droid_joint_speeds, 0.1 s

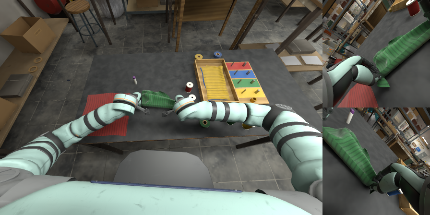R joints 54 36 -74 116 48 -106 124, 426 -60 26, 2 0 -100, 100 -1 2, 0, tips 12 33 105, 18 43 106, 3 40 106. L joints 28 37 -44 124 41 -107 95, 423 137 40, 0 0 -100, -100 -1 0, 0, tips 14 -40 102, 17 -48 104, 3 -41 105. Torso joints 221. Base. Camera 141 4 583, 44 3 -90, 5 -100 -1

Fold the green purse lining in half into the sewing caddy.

[-0.04, -0.02, -0.08, -0.09, -0.31, 0.14, 0.00, 1.00, 0.000, 0.000, 0.000, 0.000, 0.000, 0.000, 0.000, 0.000, 0.000, 0.04, 0.00, -0.02, -0.12, -0.05, 0.14, -0.06, 1.00, 0.000, 0.000, 0.000, 0.000, 0.000, 0.000, 0.000, 0.000, 0.000, 0.000, 0.000, 0.000, 0.00]
